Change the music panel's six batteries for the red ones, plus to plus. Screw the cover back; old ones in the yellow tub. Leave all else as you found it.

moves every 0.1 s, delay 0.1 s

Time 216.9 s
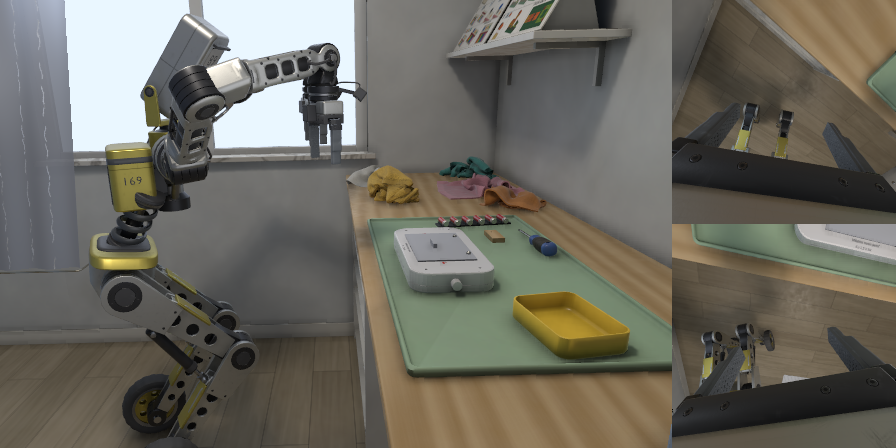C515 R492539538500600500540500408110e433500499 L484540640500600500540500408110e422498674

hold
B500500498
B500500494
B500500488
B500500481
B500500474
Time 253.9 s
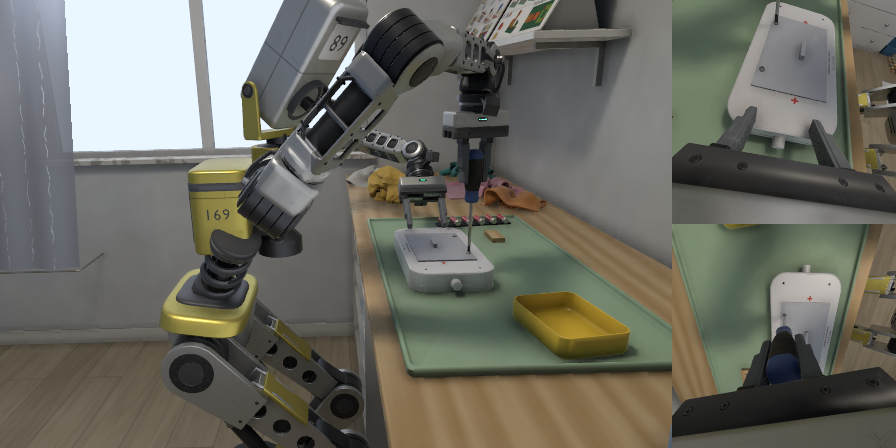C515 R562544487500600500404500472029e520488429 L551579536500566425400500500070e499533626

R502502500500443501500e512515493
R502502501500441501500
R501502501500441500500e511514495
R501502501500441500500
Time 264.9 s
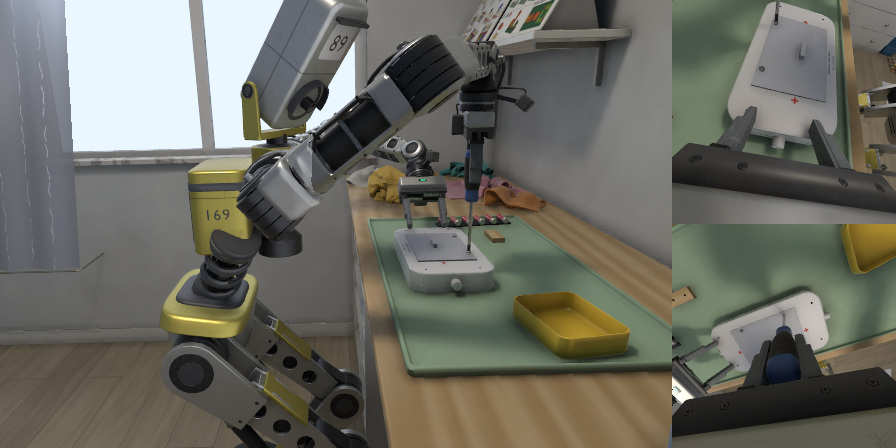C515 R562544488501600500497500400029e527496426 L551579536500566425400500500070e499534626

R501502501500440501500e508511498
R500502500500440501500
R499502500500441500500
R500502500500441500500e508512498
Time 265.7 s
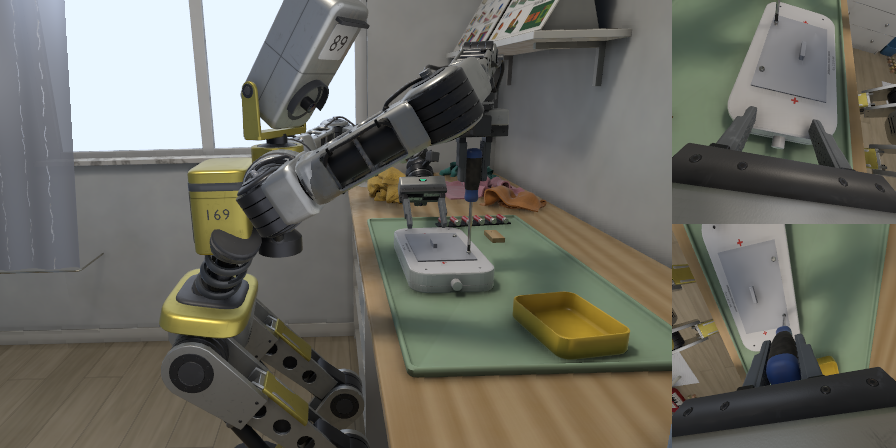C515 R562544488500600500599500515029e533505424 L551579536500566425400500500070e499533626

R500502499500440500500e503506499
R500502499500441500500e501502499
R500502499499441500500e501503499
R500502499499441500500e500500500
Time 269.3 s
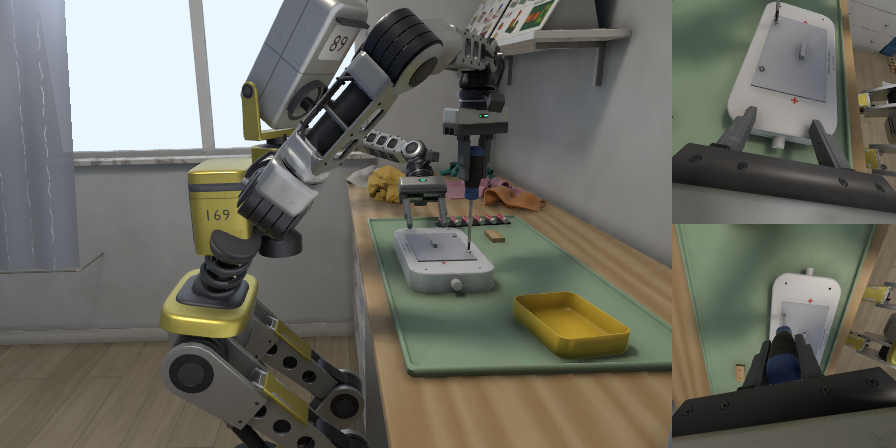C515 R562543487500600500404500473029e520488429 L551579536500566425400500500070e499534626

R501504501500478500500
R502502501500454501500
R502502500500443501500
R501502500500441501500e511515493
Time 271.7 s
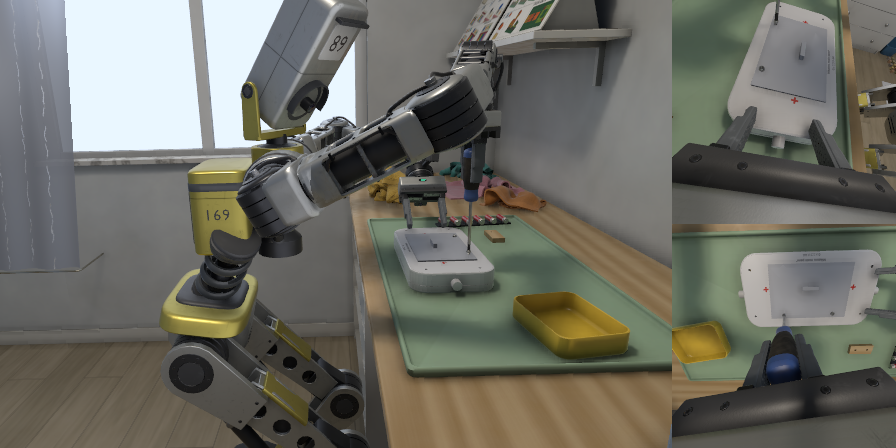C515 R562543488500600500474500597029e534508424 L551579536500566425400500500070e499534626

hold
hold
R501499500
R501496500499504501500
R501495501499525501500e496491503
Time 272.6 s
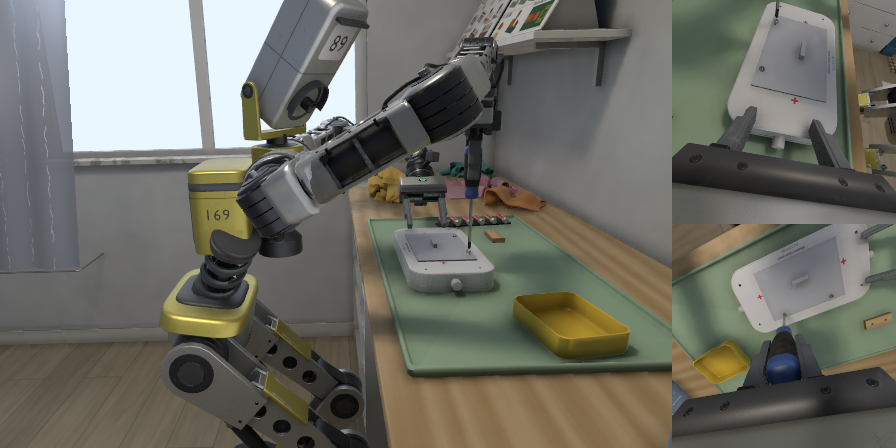C515 R562542488500600500526500597029e533504424 L551579536500566425400500500070e499534626

R501500501500558500500e492487503
R501500501499558500500
R501500501499558500500e492486504
R502500501500558500500
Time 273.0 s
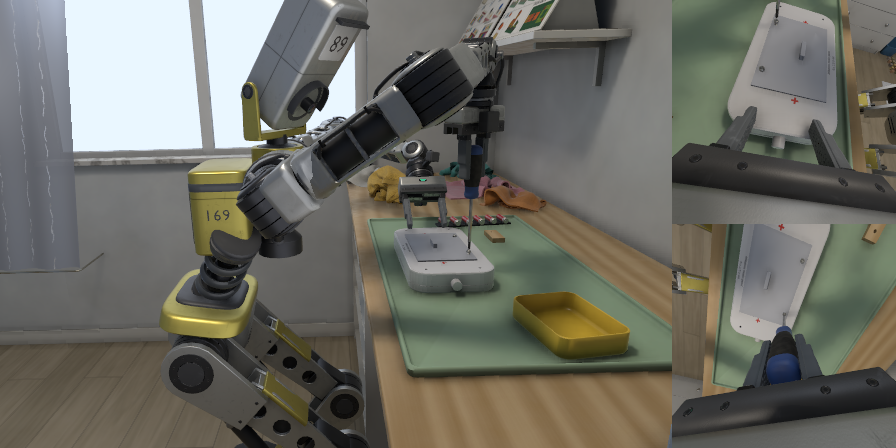C515 R562542488500600500591500543029e529499425 L551579536500566425400500500070e499534626

R502500500500558500500e491487504
R502500500500558500500
R501500500500558500500e489486505
R501500500500558500500
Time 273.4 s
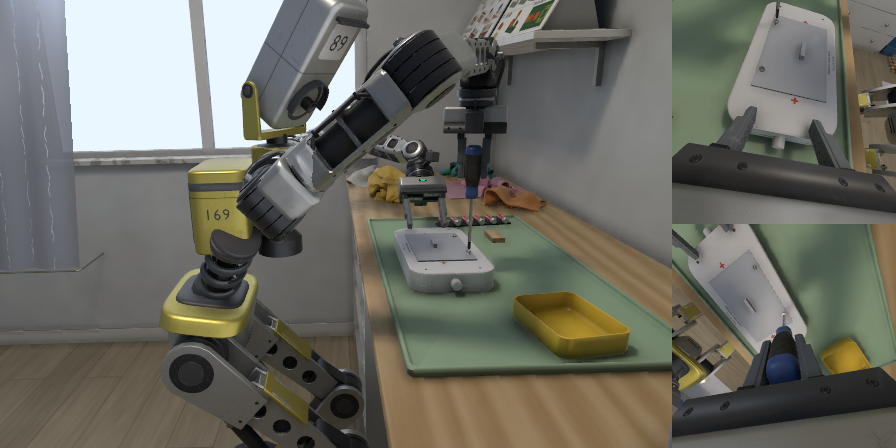C515 R562542488500600500591500458029e526494427 L551579536500566425400500500070e499533626

R501500500500558500500e488486507
R501500499500558500500
R501500499500558500500
R501500499500558500500e499499500
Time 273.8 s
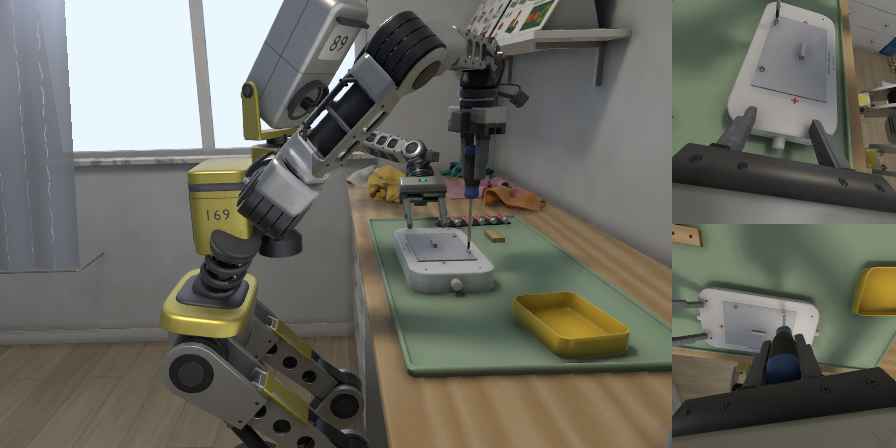C515 R562542488500600500516500401029e520487430 L551579536500566425400500500070e499534626

R501500500500558500500e501502498
R500501499500558500500e500500499
R500500499500558500500e500500499
R500501500500558500500e500500499
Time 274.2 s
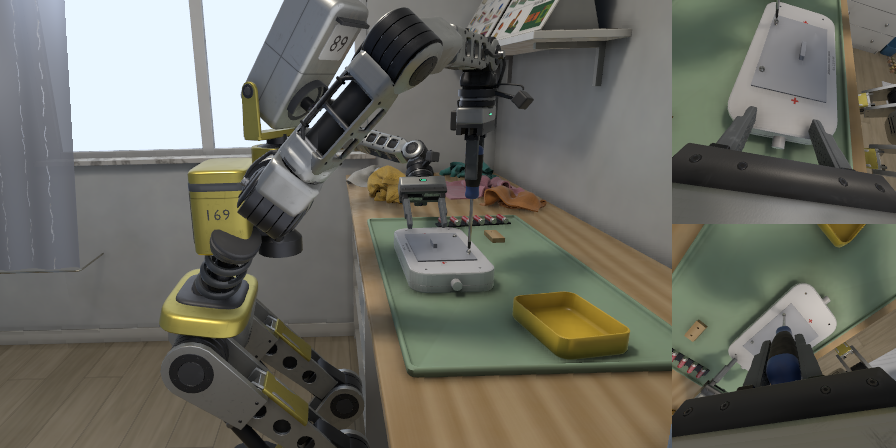C515 R562542488500600500443500418029e520487430 L551579536500566425400500500070e499534626

R500502500500554500500e499500500
R500504500500534500500
R500506500500509500500
R501504501500478500500
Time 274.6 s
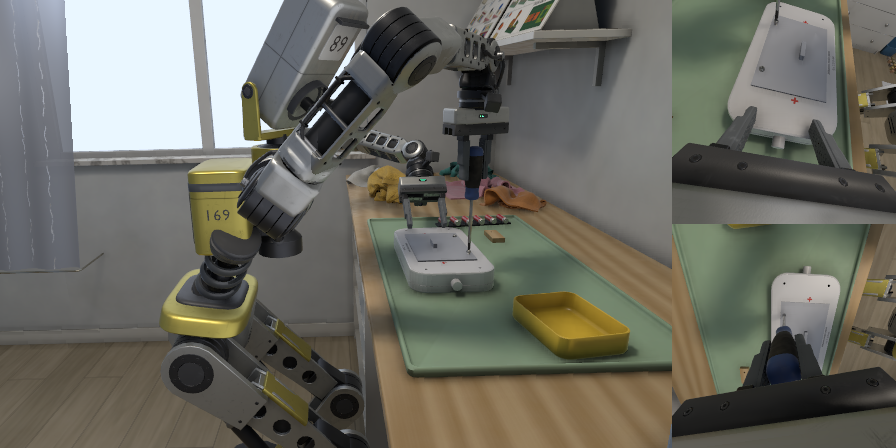C515 R562543487500600500403500476029e520487429 L551579536500566425400500500070e499534626

R502502501500454500500
R502502500500443501500e512514493
R502502500500441501500
R501502501500440501500e511514494
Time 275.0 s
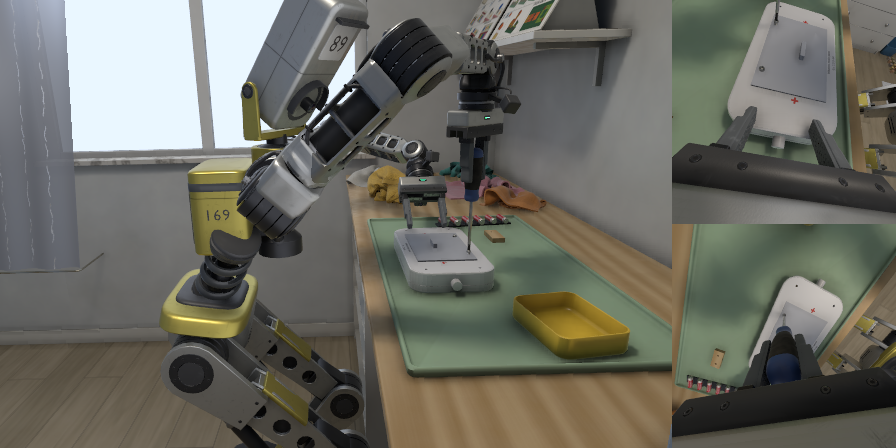C515 R562543488500600500429500429029e523491427 L551579536500566425400500500070e499534626

R501502501500440501500
R500502501500440500500e507510497
R500502500500440501500
R500502500500440501500e508511498
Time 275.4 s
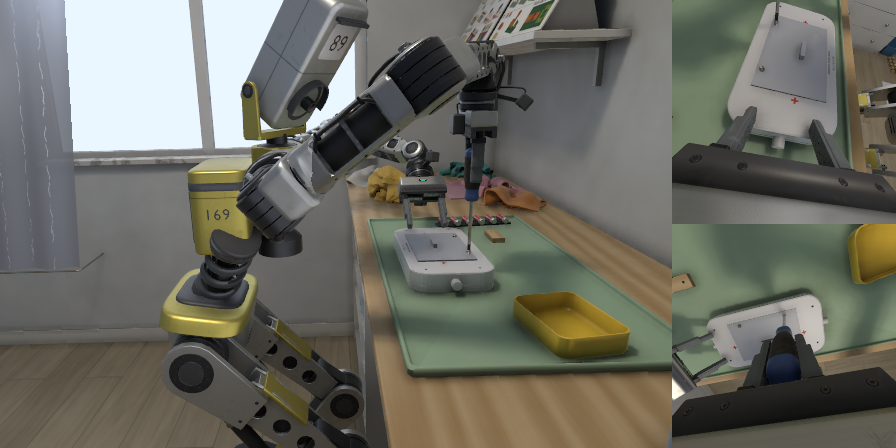C515 R563543488501600500509500400029e527496426 L551579536500566425400500500070e499534626

R501502500500441501500
R500502501500441501500
R500502500500440500500e508512499
R499502500500440500500
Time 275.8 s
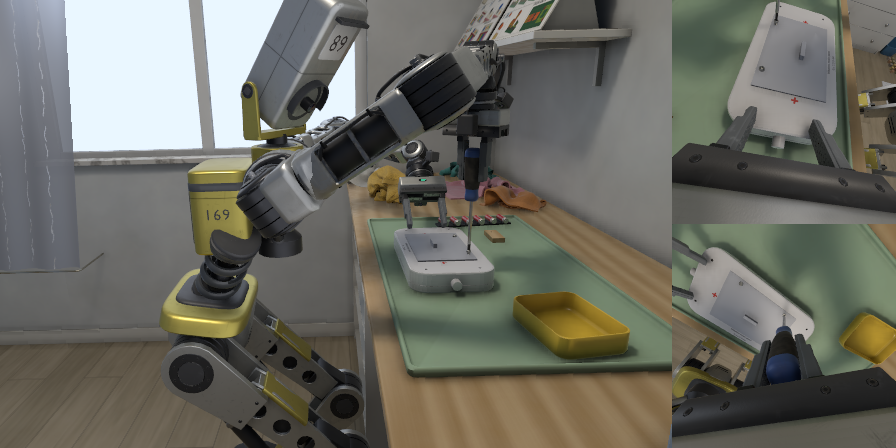C515 R562543488500600500582500443029e531502425 L551579536500566425400500500070e499534626

R500502500500441500500
R500502500499441501500e507511501
R500502500499440500500
R500502500500440500500e503506500
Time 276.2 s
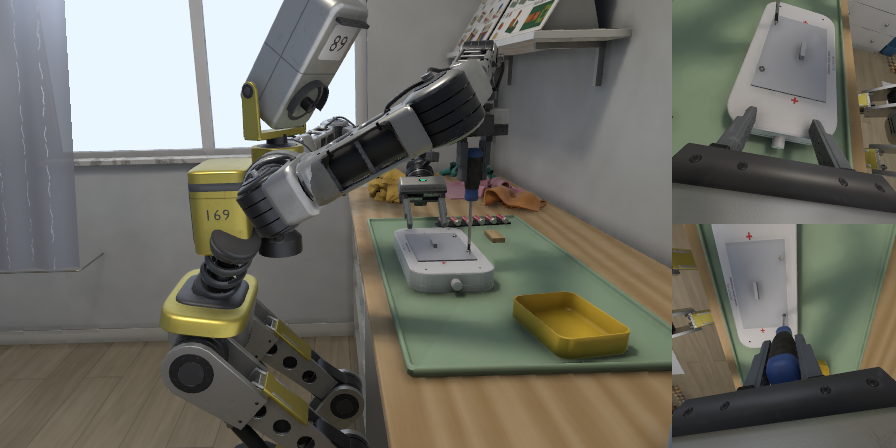C515 R562543488500600500596500527029e534507424 L551579536500566425400500500070e499534626

R500502499500441501500e500501499
R500502499500441500500e500500499
R500502499500440500500e500500499
R501502499500440500500e501502500
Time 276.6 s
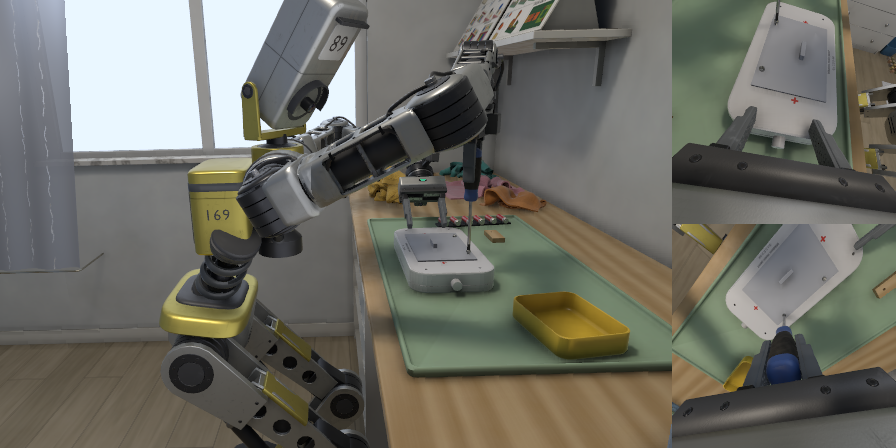C515 R562543488500600500540500592029e535508424 L551579536500566425400500500070e499534626

R501502499500441500500e500500500
R501502499500441500500e501502500
R501502499500445500500
R501502499500465500500
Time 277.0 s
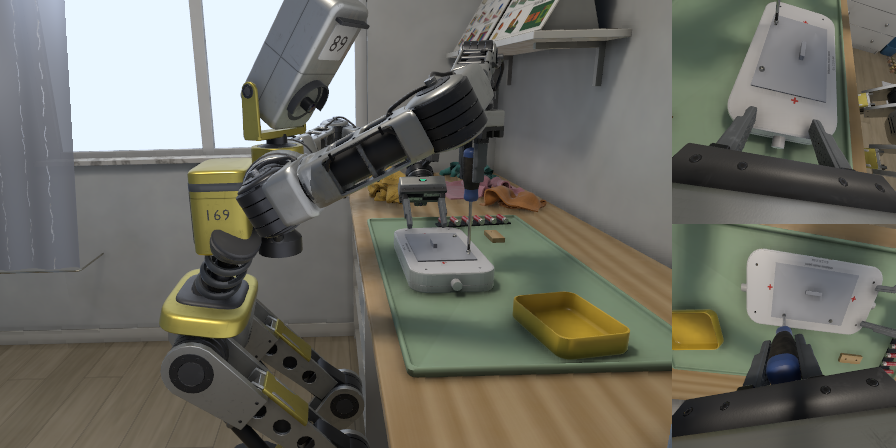C515 R562543488500600500455500589029e535508424 L551579536500566425400500500070e499534626

hold
R501502500
hold
R501501500
R501497500
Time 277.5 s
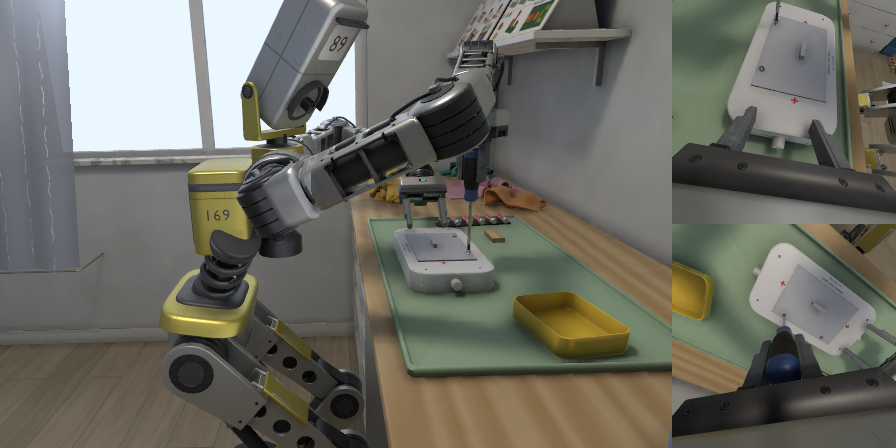C515 R562543487500600501430500571029e536510424 L551579536500566425400500500070e499534626

R501492500499499500500
R501488501
R501489501500502500500
R501492502500511500500e497491503
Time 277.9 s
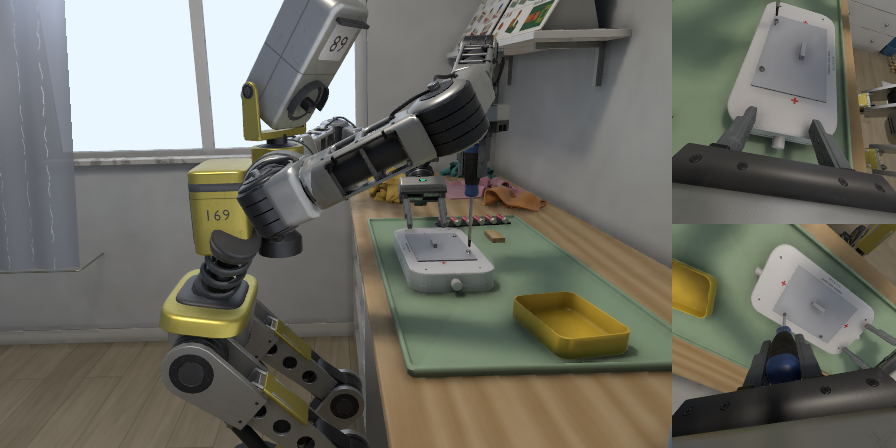C515 R562540488500600500430500571029e535509425 L551579536500566425400500500070e499534626

R501494505500521500500e496490505
R501496508500534500500e492482507
R501497510500545501500e490480509
R501498511500551500500e492483510
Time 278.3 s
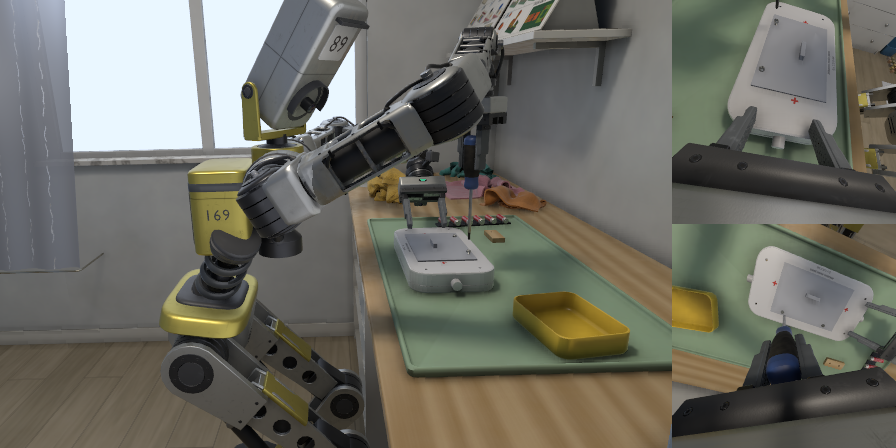C515 R562538489500600500455500589029e533504427 L551579536500566425400500500070e499534626

R501500511500554500500e494487510
R501500511500554500500e494488510
R501500510500554500500e494488511
R501500509500554500500e494488511
